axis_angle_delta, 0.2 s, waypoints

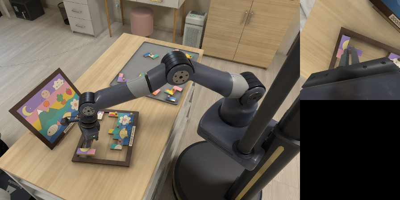R 429 597 871, 6 24 -97, 97 -25 0, 10. Base. Camera -101 755 1645, 48 -49 -72, -72 -70 0

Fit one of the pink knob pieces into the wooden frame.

position: 0.0 0.0 -0.3; rotation: -0.04 0.02 -1.00 1.5; gripper: 0.0
base: 0.0 0.0 0.0
